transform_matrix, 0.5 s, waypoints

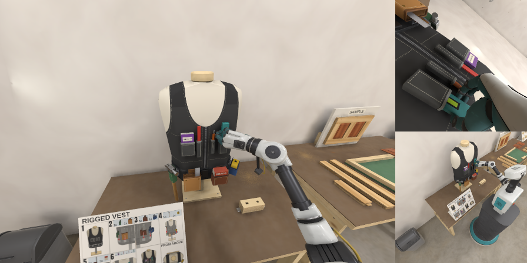R 594 -240 526, 100 -2 -3, 2 100 1, 27, tips 16 25 124, 24 67 125, 6 68 125, -10 43 56, -22 42 51. Base. Head -10 27. Camera 86 -21 820, 87 -15 -46, -18 -98 0
matrix: -0.028 0.023 0.999 0.594 0.006 1.000 -0.023 -0.240 -1.000 0.006 -0.028 0.526; gripper: 0.027; thumb: 0.016 0.025 0.124; index: 0.024 0.067 0.125; middle: 0.006 0.068 0.125; ring: -0.010 0.043 0.056; little: -0.022 0.042 0.051
base: 0.000 0.000 0.000
head: -0.176 0.472

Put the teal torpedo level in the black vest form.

matrix: -0.029 0.023 0.999 0.594 0.006 1.000 -0.023 -0.239 -1.000 0.005 -0.029 0.525; gripper: 0.048; thumb: 0.015 0.014 0.124; index: 0.024 0.077 0.125; middle: 0.007 0.078 0.125; ring: -0.010 0.042 0.059; little: -0.022 0.041 0.054
